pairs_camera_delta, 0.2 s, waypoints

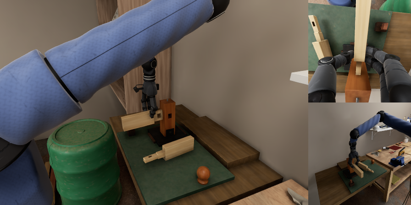R -21 52 1043, 1 92 39, -38 -36 85, 24, tips 0 -24 176, 15 23 178, -15 22 178. Base. Camera 606, -2 -93 -38

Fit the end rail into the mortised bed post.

position x=+0 y=-2 z=-1 rotation rx=-0.8 ry=-0.5 rz=+1.2 grip=-15 thumb thumb_x=+0 thumb_y=+21 thumb_z=-8 index index_x=+0 index_y=-20 index_z=-8 middle middle_x=+0 middle_y=-18 middle_z=-7 | base forward=+0 left=+0 turn_left=+0.0
